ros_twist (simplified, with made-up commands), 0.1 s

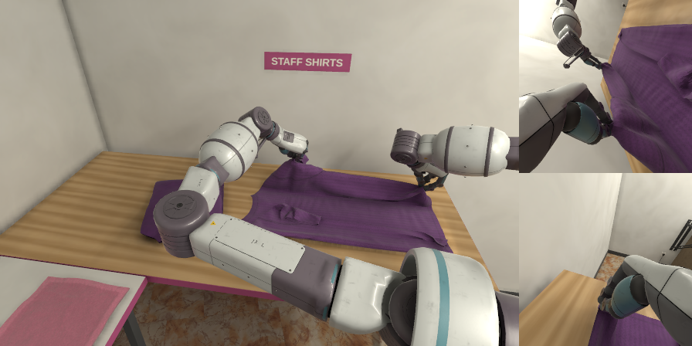R 834 117 897, 38 3 -92, 16 -99 3, 0, tips 19 52 153, 30 61 154, 4 63 154. L 744 583 978, 64 6 -76, -14 99 -4, 0, tips 21 -54 153, 32 -69 157, 6 -56 152. Base. Camera -284 340 1573, 79 30 -54, 34 -94 -2

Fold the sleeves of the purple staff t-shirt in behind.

right_twist: {linear: {x: -0.052, y: -0.013, z: -0.009}, angular: {x: 0.03, y: -0.13, z: 0.00}}
right_gripper: {position: 0.000}
right_thumb: {thumb_x: 0.000, thumb_y: 0.000, thumb_z: 0.000}
right_index: {index_x: 0.000, index_y: 0.000, index_z: 0.000}
right_middle: {middle_x: 0.000, middle_y: 0.000, middle_z: 0.000}
left_twist: {linear: {x: -0.104, y: -0.013, z: -0.020}, angular: {x: 0.00, y: -0.11, z: 0.00}}
left_gripper: {position: 0.000}
left_thumb: {thumb_x: 0.000, thumb_y: 0.000, thumb_z: 0.000}
left_index: {index_x: 0.000, index_y: 0.000, index_z: 0.000}
left_middle: {middle_x: 0.000, middle_y: 0.000, middle_z: 0.000}
cmd_vel: {linear: {x: 0.000, y: 0.000}, angular: {z: 0.00}}
